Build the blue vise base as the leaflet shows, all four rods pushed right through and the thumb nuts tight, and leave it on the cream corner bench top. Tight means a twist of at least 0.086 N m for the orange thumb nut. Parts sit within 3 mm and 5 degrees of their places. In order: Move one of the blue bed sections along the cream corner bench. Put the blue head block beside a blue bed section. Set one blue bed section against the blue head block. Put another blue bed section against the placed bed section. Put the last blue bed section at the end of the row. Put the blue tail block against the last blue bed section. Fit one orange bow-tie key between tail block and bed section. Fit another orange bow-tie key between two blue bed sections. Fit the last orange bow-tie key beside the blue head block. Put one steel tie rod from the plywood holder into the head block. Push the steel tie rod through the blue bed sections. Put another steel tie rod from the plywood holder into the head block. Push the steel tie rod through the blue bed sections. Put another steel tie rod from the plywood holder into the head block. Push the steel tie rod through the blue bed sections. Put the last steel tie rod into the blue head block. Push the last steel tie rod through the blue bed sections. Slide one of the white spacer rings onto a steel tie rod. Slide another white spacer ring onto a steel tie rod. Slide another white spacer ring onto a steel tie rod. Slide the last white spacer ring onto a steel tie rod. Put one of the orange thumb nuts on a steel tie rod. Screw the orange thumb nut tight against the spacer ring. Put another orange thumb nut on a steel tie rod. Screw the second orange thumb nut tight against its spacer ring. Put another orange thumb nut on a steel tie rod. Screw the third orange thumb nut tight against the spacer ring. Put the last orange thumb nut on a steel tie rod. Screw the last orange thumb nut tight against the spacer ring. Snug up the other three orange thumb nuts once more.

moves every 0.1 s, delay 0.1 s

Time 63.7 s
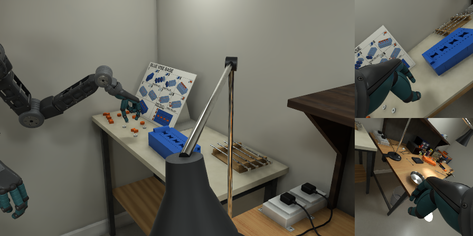C520 R402620413502600504590500456018t515531625i524563626m506563626r490541566e314589357 L449629588500600499414500449017t515476625i515431625m506456574r490460566e344616573

L498533556500486500500
L499530540501490500500
L499524523501494500500
L500512508
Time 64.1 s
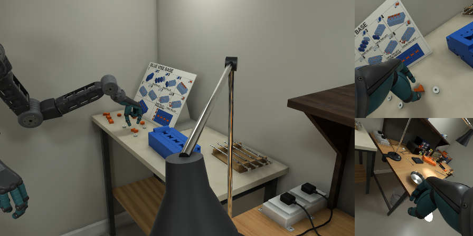C520 R402620413502600504590500456018t515531624i523563626m506563626r490541566e314589357 L448641606500600499423499436017t515476625i515431625m506456574r490460566e343616573

L501503501
hold
hold
hold
L501506500
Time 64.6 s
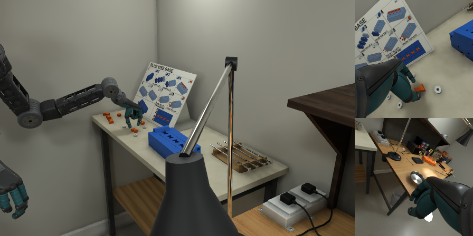C520 R402620413502600504590500456018t515531624i523563626m506563626r490541566e314589357 L448642607500600500423500436017t515476625i515431625m506456574r490460566e343616573

L501511501500501500500
L501514501
L501513501
L501508500
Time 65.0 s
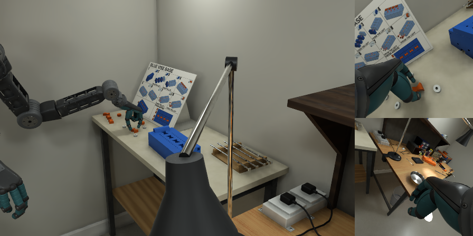C520 R402620413502600504590500456018t515531624i523563626m506563626r490541566e314589357 L449646607500600500423500436017t515476625i515431625m506456574r490460566e343616572

hold
hold
Lt500494500i500505500
hold
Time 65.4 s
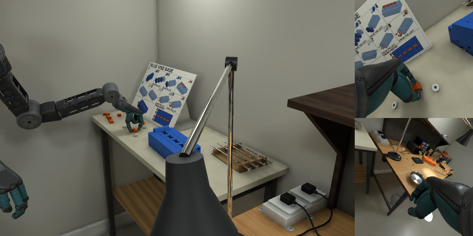C520 R402620413502600504590500456018t515531624i523563626m506563626r490541566e314589357 L449648607500600500423500436017t515476625i515431625m506456574r490460566e343616572

Lt500494500i500505500
Lt500495500i500505500
Lt499495500i500505500
Lt500495500i501506500
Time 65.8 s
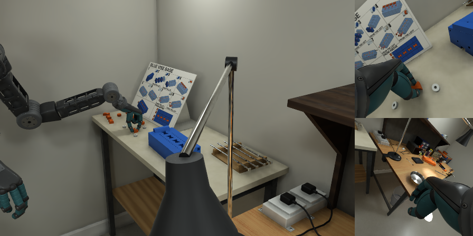C520 R402620413502600504590500456018t515531624i523563626m506563626r490541566e314589357 L449648607500600500423500436005t515467625i515439626m506456574r490460566e343616572

Lt500495500i501506500
Lt500495500i500506500
Lt501494498i501506498
Lt501486494i502514494m500500497r500500497
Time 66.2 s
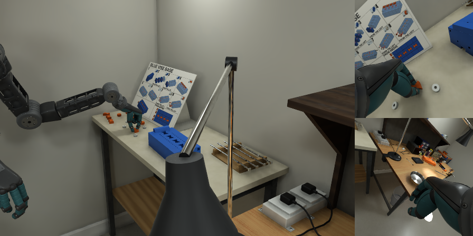C520 R402620413502600504590500456018t515531624i524563626m506563626r490541566e314589357 L449648607500600500423500436001t515465625i516442627m506456574r490460566e343616572

Lt502478490i504521490
Lt502477490i504521490m500500497r500500497
Li504521490m500500497r500500497
Lm500500497
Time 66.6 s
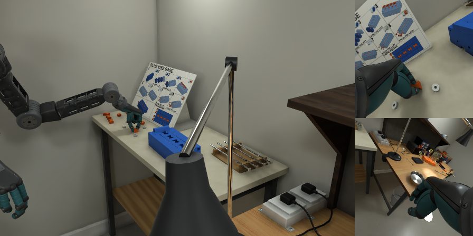C520 R402620413502600504590500456018t515531624i523563626m506563626r490541566e314589357 L449648607500600500423500436000t515463624i517443625m506456571r490460563e343616572

Lt503479492m500500497r500500497
Lt504479492m500500497r500500497
hold
Lm500500497r500499498
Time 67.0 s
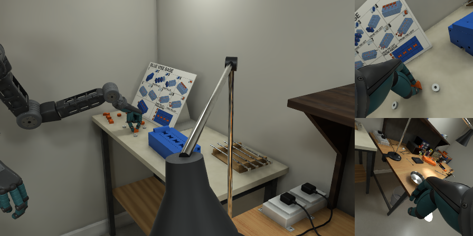C520 R402620413502600504590500456018t515531624i523563626m506563626r490541566e314589357 L449648607500600500423500436000t515463624i516443625m506456567r490460559e343616572

hold
L500498500
L500485500m500499498r499499498
L500470500
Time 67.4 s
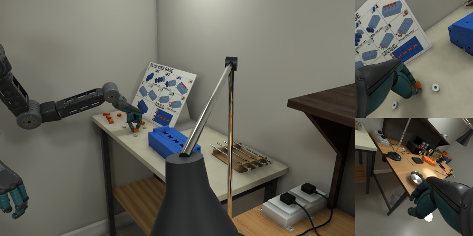C520 R401620413502600504590500456018t515531624i523563626m506563626r490541566e314589357 L449645607500600500423500436000t515463624i516443625m507456564r490458557e343616572

L503453498e510491512
L508446492500501500500e517488513
L522458478e527489506
L535478463501502500500
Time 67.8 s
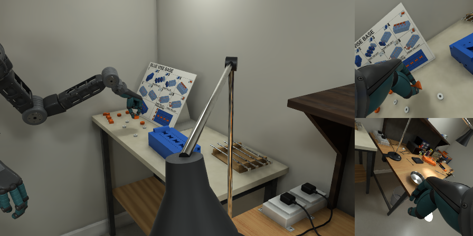C520 R402620413502600504590500456018t515531624i523563626m506563626r490541566e314589357 L453626603500600500422500437000t515463624i516443625m507455563r489458556e350612576

L544492452
L548498448501502499500
L550499447501502499500
L549501448501502499500
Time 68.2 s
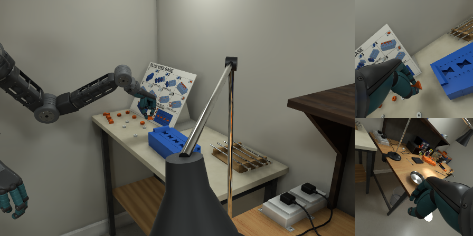C520 R402620413502600504590500456018t515530624i523563626m506563626r490541566e314589357 L470624584501600502421502439000t515463624i516443625m507455563r489458556e363610572

L543509454501502499500
L533518464501502499500
L517521480500501499500
L505519493
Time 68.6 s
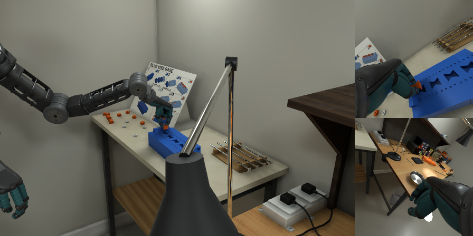C520 R402620413502600504590499456018t515530624i523563626m506563626r490541566e314589357 L487629566501600503419503441000t515463624i516443625m507455563r489458556e378606561

L500513500
L500508500
hold
hold
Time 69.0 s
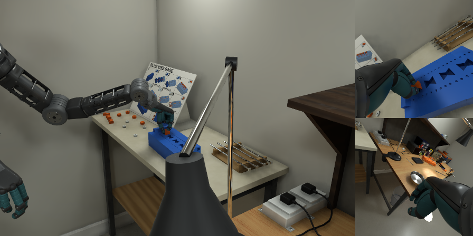C520 R402620413502600504590500456018t515530624i523563626m506563626r490541566e314589357 L487633566502600503419503441000t515463624i516443625m507455563r489458556e378607559

hold
hold
Lt505478491i504521491r500499500
hold
hold
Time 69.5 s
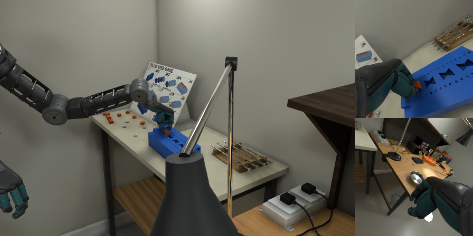C520 R402620413502600504590500456018t515530624i523563626m506563626r490541566e314589357 L487633566502600503419503441000t515463624i516443625m507455563r489457556e378607559

L499501500
L499500500t503483494i503516494
Lt501494498i501506498
Lt500501500i500499500
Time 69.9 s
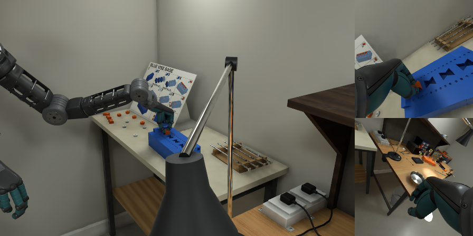C520 R402620413502600504590500456018t515530624i523563626m506563626r490541566e314589357 L487633566502600503419503441000t515463624i516443625m507455563r489457556e378607559

Lt500503500i500497500
Lt500504500i500497500
hold
hold
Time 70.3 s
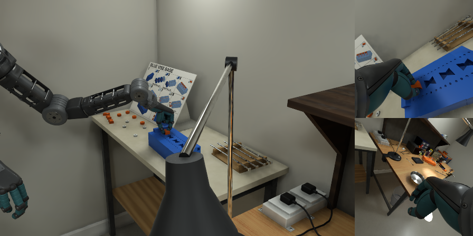C520 R402620413502600504590500456018t515530624i523563626m506563626r490541566e314589357 L487633566502600503419503441004t515466624i516440625m507455563r489457556e378607559

hold
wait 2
L500500500499503500500t500501500
L500499501499506501500
L501499502499507502500t500501500
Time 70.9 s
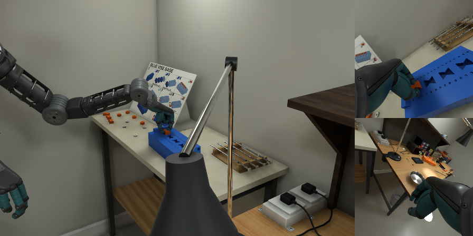C520 R402620413502600504590500456018t515530624i523563626m506563626r490541566e314589357 L487633566501600502417502445006t515468624i516439625m507455563r489457556e378607560

L501499502498506502500m500500502r500501502
L501499501498504501500i499499500m500500504r500501505
Lm500501504r500501505
Lm500501507r500501505
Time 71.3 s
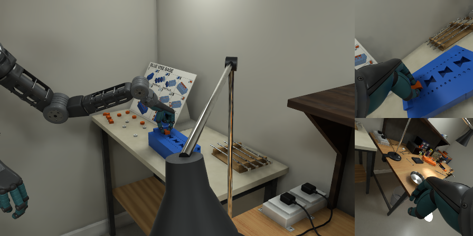C520 R402620413502600504590500456018t515530624i523563626m506563626r490541566e314589357 L487633566500600500413500450007t515468624i515438626m507455566r489458559e378606561

Lt500497501i501505500m500501508r501502506
hold
Lt500496500i501506500
Lt500494500i500506500
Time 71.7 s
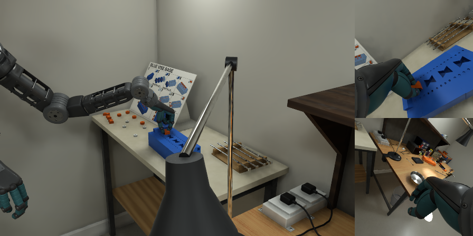C520 R402620413502600504590500456018t515530624i523563626m506563626r490541566e314589357 L487633566500600500413500450002t515466625i516442626m507457574r490460566e378606561

Lt501494498i501506498
Lt501485495i502514494m500500497r500500498
Lt502478491i504521490r500500497
L500500500t502477491i504522490m500500497
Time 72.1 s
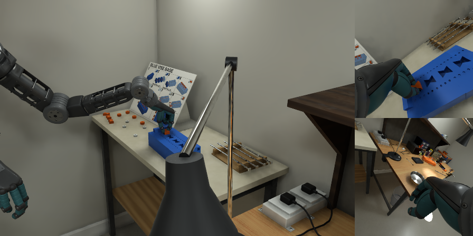C520 R402620413502600504590500456018t515530624i523563626m506563626r490541566e314589357 L487633566500600500413500450000t515464624i516444626m507457573r490460565e378606561

Lt503477491i504522490m500500497r500500497
Lm500500497r500500497
Lm500500497
Lt503484494i502516493m500500497r500500497
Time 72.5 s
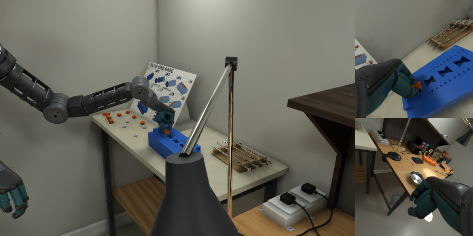C520 R402620413502600504590500456018t515530624i523563626m506563626r490541566e314589357 L487633566500600500413500450000t515463624i517444626m507456568r491460561e378606561

Lt502490497i500511496m500500497
Lm500500497r500499497
Lm500500497
L500500500501499500500m500499498
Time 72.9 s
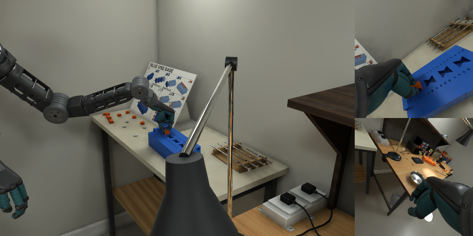C520 R402620413502600504590500456018t515530624i523563626m506563626r490541566e314589357 L487633566500600500413500450000t515464624i516443626m507456565r490459557e378606561

L499498500502496499500m500499498r499499499
L499497499503493499500
L499499498504491498500t502488496r500499499
L500501498504490498500i502513495r500499499
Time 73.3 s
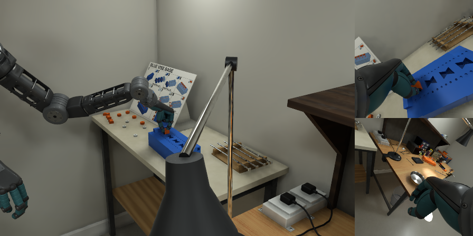C520 R402620413502600504590500456018t515530624i523563626m506563626r490541566e314589357 L487632566501600504418503442000t515464624i516443626m507455563r490458556e378607560

L499504499503494499500t502487496
L500505500i502514495r500499500
hold
Lt503485495i503515494
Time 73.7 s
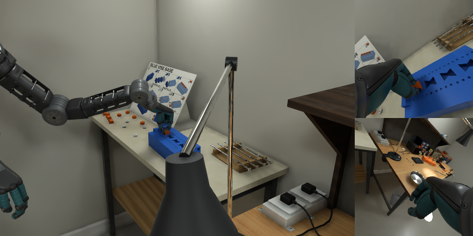C520 R402620413502600504590500456018t515530624i523563626m506563626r490541566e314589357 L487633566502600506422506438000t515464624i516443626m507455563r490457556e378607558

Lt503483494i503517493
Lt503480493i503519492
Lt504478492i504521491
Lt504477491i505522490
